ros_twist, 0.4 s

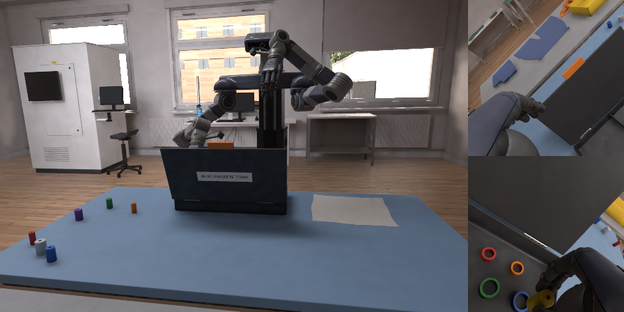R 532 -165 103, 0 0 -100, 100 5 0, 14, tips 15 32 124, 24 61 125, 6 61 125, -10 42 56, -22 42 51. L 466 135 444, 0 0 -100, -100 0 0, 96, tips 15 12 123, 21 -106 124, 4 -106 125, -13 -107 122, -28 -104 102. Base. Camera 1670 458 470, -91 -36 -21, -36 93 -3

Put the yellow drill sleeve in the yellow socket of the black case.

right_twist: {linear: {x: -0.013, y: 0.220, z: 0.001}, angular: {x: 0.00, y: -0.01, z: 0.21}}
right_gripper: {position: 0.000}
right_thumb: {thumb_x: 0.000, thumb_y: 0.000, thumb_z: 0.000}
right_index: {index_x: 0.000, index_y: 0.000, index_z: 0.000}
right_middle: {middle_x: 0.000, middle_y: 0.000, middle_z: 0.000}
right_ring: {ring_x: 0.000, ring_y: 0.000, ring_z: 0.000}
right_little: {little_x: 0.000, little_y: 0.000, little_z: 0.000}
left_twist: {linear: {x: 0.000, y: 0.002, z: 0.000}, angular: {x: 0.00, y: 0.00, z: 0.00}}
left_gripper: {position: 0.096}
left_thumb: {thumb_x: 0.000, thumb_y: 0.000, thumb_z: 0.000}
left_index: {index_x: 0.000, index_y: 0.000, index_z: 0.000}
left_middle: {middle_x: 0.000, middle_y: 0.000, middle_z: 0.000}
left_ring: {ring_x: 0.000, ring_y: 0.000, ring_z: 0.000}
left_little: {little_x: 0.000, little_y: 0.000, little_z: 0.000}
cmd_vel: {linear: {x: 0.000, y: 0.000}, angular: {z: 0.000}}
